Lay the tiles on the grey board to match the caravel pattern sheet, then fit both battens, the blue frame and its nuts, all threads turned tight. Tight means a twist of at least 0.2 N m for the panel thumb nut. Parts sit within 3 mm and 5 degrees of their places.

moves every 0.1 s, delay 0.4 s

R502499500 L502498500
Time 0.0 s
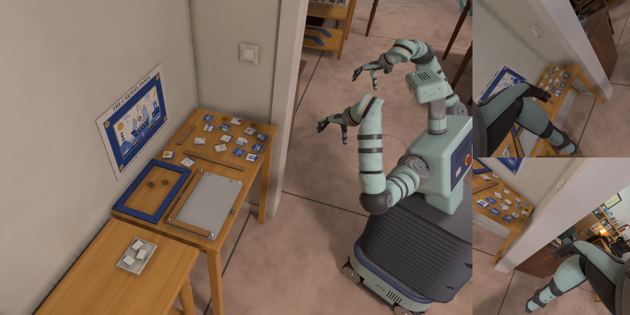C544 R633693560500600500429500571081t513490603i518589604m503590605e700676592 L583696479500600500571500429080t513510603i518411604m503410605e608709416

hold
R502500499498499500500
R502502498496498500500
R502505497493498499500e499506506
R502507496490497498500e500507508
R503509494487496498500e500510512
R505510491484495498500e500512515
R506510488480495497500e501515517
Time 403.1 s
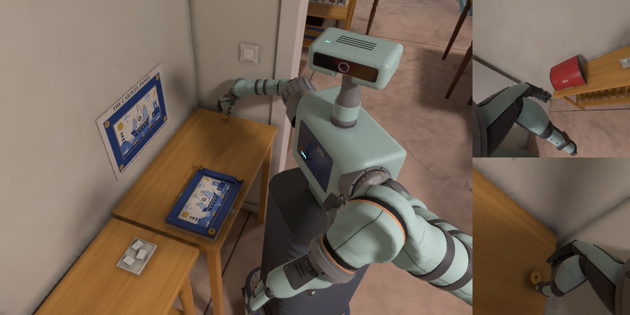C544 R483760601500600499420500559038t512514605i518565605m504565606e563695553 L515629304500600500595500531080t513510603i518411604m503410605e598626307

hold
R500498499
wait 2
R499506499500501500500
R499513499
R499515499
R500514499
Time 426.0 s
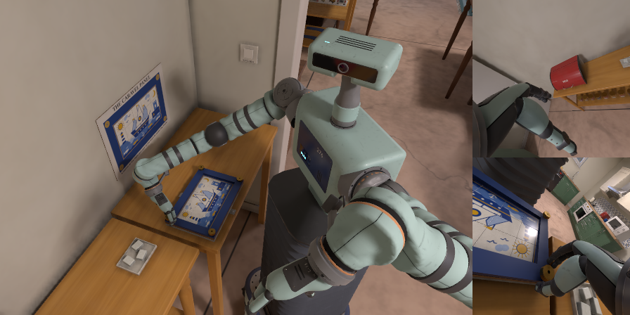C544 R435762439501600500561500421038t513514605i518565606m503564606e481700486 L514629303500600500595500531080t513510603i518411604m503410605e598626306

Rm500498501
Rm500495500
Rm500495500
Rm500495500
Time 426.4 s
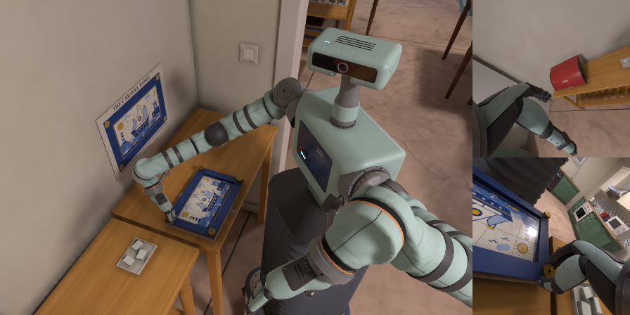C544 R435762440501600500561500421023t513522604i518557605m504558604e481700486 L514629304500600500595500531080t513510603i518411604m503410605e598626306

Rm500495500
Rt500504500i500498500m500499500
Rt500508499i500495499m500499499
Rt501512497i500493498m500498498
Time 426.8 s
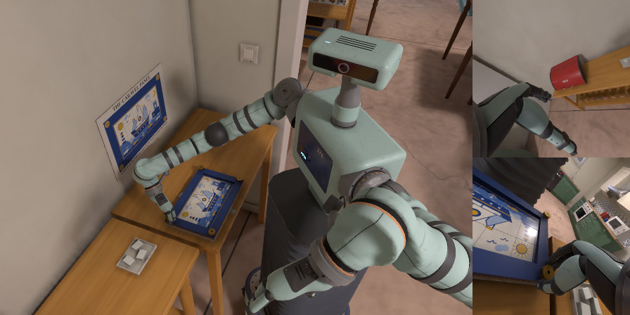C544 R435762439500600500561500421026t513517605i518559605m503554605e481700486 L514629303500600500595500531080t513510603i518411604m503410605e598626306

Rt501509498
Rt500505499i500498500m500496499
R501498501499503500500t500505499i499498500
R501498501500521500500t500506499i499497500
R501499501501540500500i500496499m500495499e518517543
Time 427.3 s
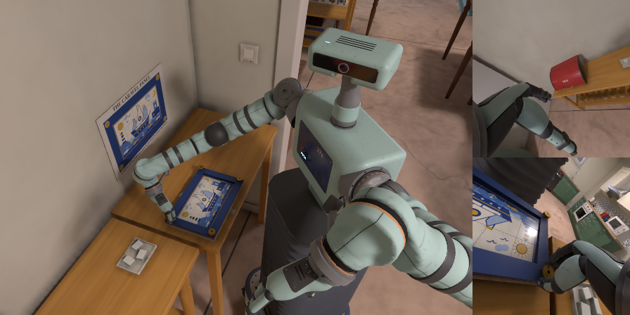C544 R435762439500600500561500421021t513521604i518556605m503553605e481700486 L514629303500600500595500531080t513510603i518411604m503410605e598626306

R501499501500549500500t501508499
R501499501499550501500t501509498i500495499
R500499502499551501500t502510498
R500499501499551500500t502510498m501495498e523514521
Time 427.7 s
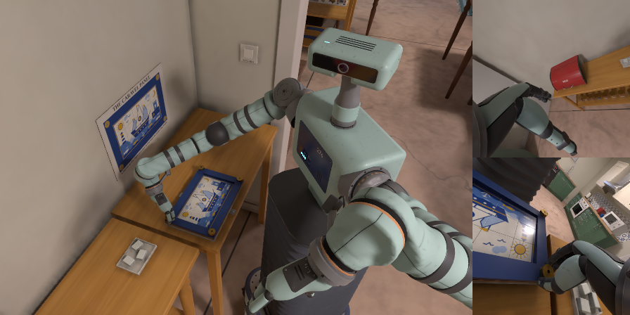C544 R435762439501600501550500414019t513522604i517555605m503552605e483703491 L514629303500600500595500531080t513510603i518411604m503410605e598626306

R501499501499550500500i499495498
R500499501500550501500m501492497e524523496
R500499501500551501500t506510498i499496499m500491497
R501499501500552501500
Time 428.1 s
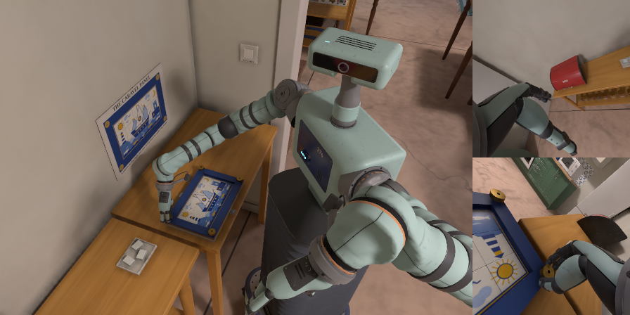C544 R435762439501600501478501402018t511522604i518554605m503552606e493709508 L514629303500600500595500531080t513510603i518411604m503410605e598626306

R501499500500551501500t509510498m500494497
R501499499501551501500
R502499499502551500500i500494498m500497498e513512446
R502499498501548500500e500501457
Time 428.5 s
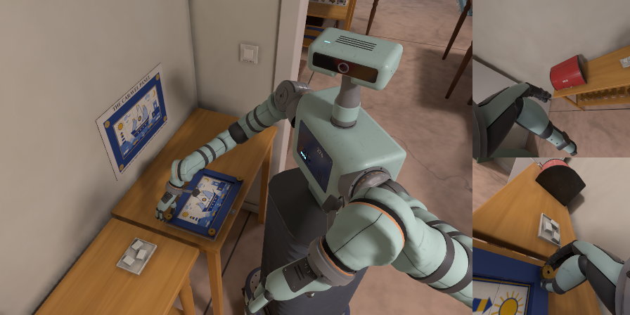C544 R434762439501600500417501444018t508522604i518554605m504552606e503718507 L514629303500600500595500531080t513510603i518411604m503410605e598626306

R501498497501530501500
R500498499502511501500
hold
Rt508511497
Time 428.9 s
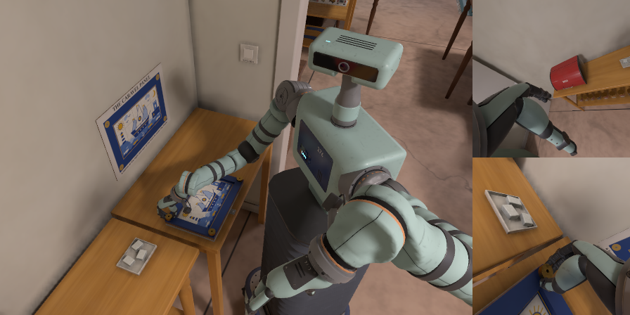C544 R435762440502600499401502517016t509523604i518554605m503549604e511727488 L515629304500600500595500531080t513510603i518411604m503410605e598625307

Rt506508498i499496499m500497499
Rt502503500i500499500m500499500
Rt500499500i500501500m500501500
Rt500499500i500501500m500501500
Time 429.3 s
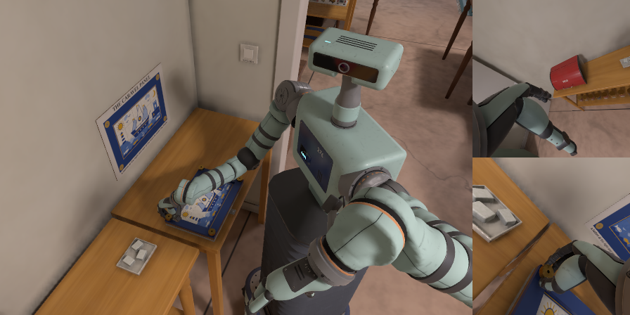C544 R435762440501600500410501543017t510522604i518554605m503551605e510726481 L514629303500600500595500531080t513510603i518411604m503410605e598625306

Rt501498500i500502500m500502500
Rt501498500i500503500m500502500
Rt501495500i500506500m500508500
R501499501t501495500i500506500m501511500
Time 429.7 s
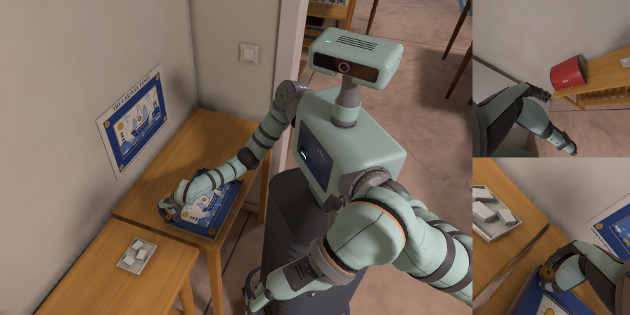C544 R434762440500600500410500543019t510521605i518555605m503552605e510726481 L514629303500600500595500531080t513510603i518411604m503410605e598625306

Rt502497500m501508500
hold
R501499501499496500500e496499508
R500498501499476500500e491496532
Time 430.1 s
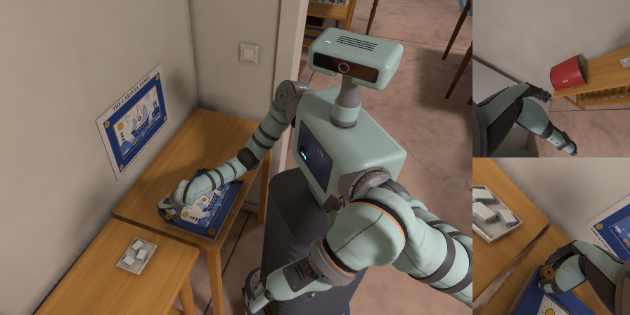C544 R434762439501600500410500543026t510518605i518558605m503556605e510726481 L514629303500600500595500531080t513510603i518411604m503410605e598625306

R500499501500455500500
R501499502499445500500i500501500
R501499502499447499500
R500498502499467500500
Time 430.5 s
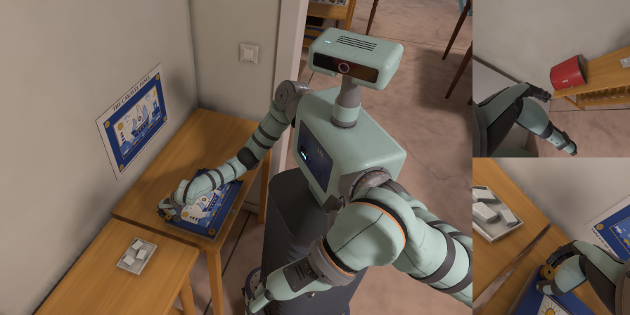C544 R435762439500600500409500540035t512516605i518562605m504564605e509726482 L514629303500600500595500531080t513510603i518411604m503410605e598626306

R500498502498488500500
hold
hold
hold
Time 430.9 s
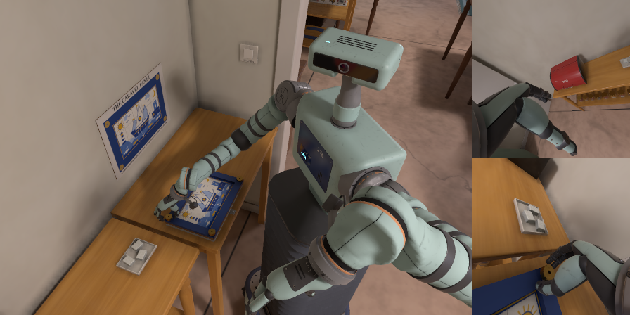C544 R435762439500600501405501469035t513516604i518563605m504564605e503719504 L514629304500600500595500531080t513510603i518411604m503410605e598626306

hold
Rt500505500i500496500m500495500
hold
Rt500505500i500496500m500495500
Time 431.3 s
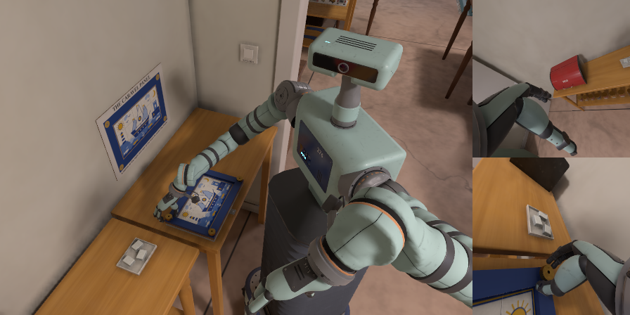C544 R435762439500600500409500459036t513515605i518563605m504564605e502718508 L514629303500600500595500531080t513510603i518411604m503410605e598626306

Rt500504500i500496500m500495500
Rt500504500i500496500m500495500
Rt500499500i500496500m500495500
Rt500499500i500496500m500495500
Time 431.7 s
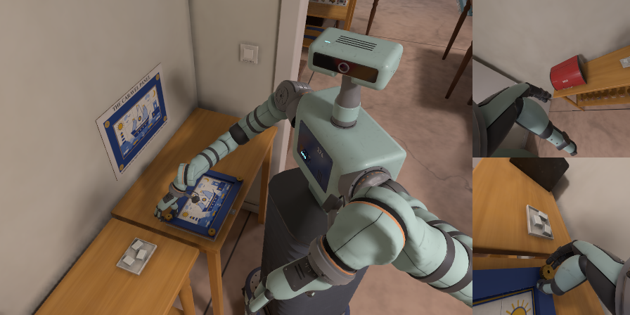C544 R435762439500600500409500459029t513519605i518561605m504560605e502718508 L514629303500600500595500531080t513510603i518411604m503410605e598626306

Ri500496500m500495500
Rt500507498i499498499m500499499
Rt502519495i499491497m500496497
Rt503528490i499485494m500492496
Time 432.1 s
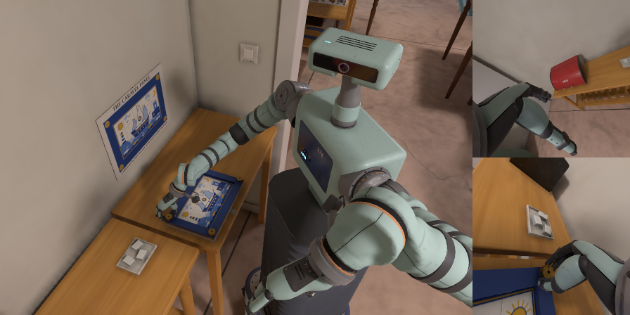C544 R435762439500600500409500459022t513521605i518556605m504555605e502718508 L514629303500600500595500531080t513510603i518411604m503410605e598626306

Rt503528489i499483493m500491496
R500499501500512500500t503525490i499484494
R500499501501535500500t502521493i499487496m501492497
R500498501501552500500t504524492i500485495m501491497e516522451
R500498501500557500500t505527489i499483493m501491496
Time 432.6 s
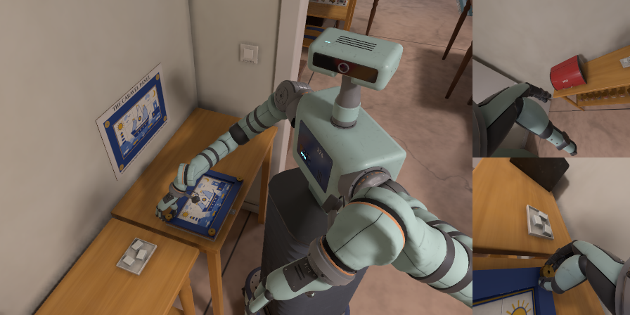C544 R435762439500600500409500459017t513523604i518554605m503552605e502718508 L514629303500600500595500531080t513510603i518411604m503410605e598626306

R501499501501557500500t508528489i499483493m501491496e504504442
R501498501501558501500t511528488e496493443
R501498501502545501500
R502498501502522501500t515528489m500490496
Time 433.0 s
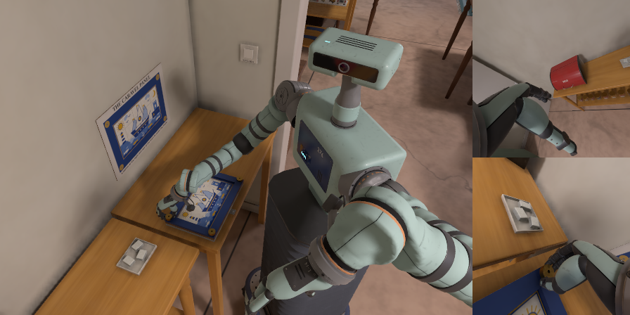C544 R435762439501600500400501503016t509524604i518553605m503552605e506724496 L514629303500600500595500531080t513510603i518411604m503410605e598626306

hold
R501498501500501500500t517527489
hold
Rt510514496i498492497m500494498
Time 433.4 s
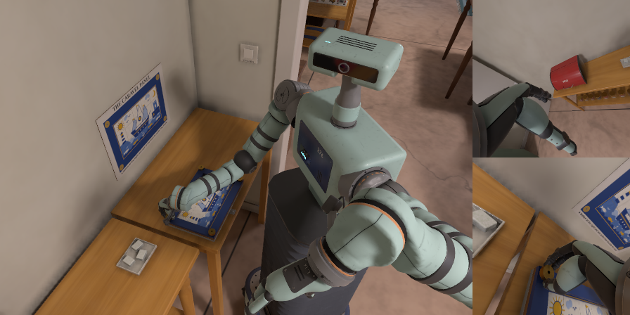C544 R434762440501600499432501573014t504525603i520551604m504552605e507723473 L514629303500600500595500531080t513510603i518411604m503410605e598625306

Rt499500500i500499500m501500500
Rt499499500i500501500m500501500
Rt500499500i500501500m500501500
Rt501498500i500502500m500502500
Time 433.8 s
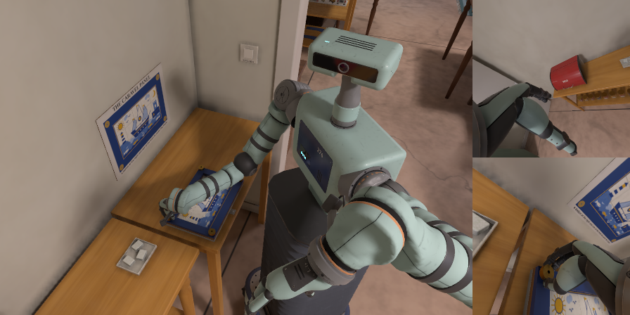C544 R435762440500600500435500576014t504525603i520552604m504552605e507723471 L514629303500600500595500531080t513510603i518411604m503410605e598626306

Rt501497500i500502500m500502500
Rt505491500i500509500m500509499
Rt507493501i498511500
Rt507495501i497507500m499505500
